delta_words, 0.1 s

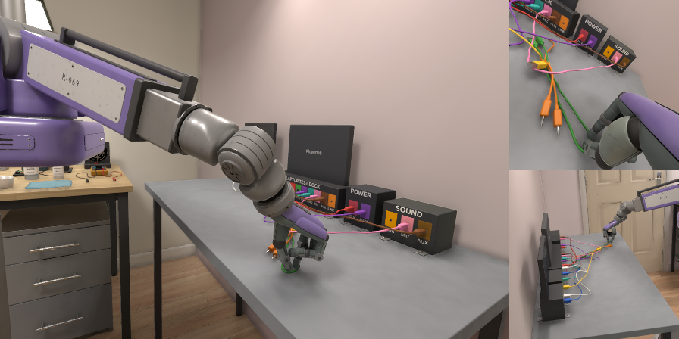R 81 233 457, -4 99 10, 93 0 37, 0, tips 16 39 122, 17 55 121, 6 37 86, -9 32 78, -18 32 70. Base. Camera 248, 1 14 99, 100 -5 0

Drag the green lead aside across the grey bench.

R down 1 near 7 tipaway 0t495496501i500501501m500500500r500499499l501501500 B500500500
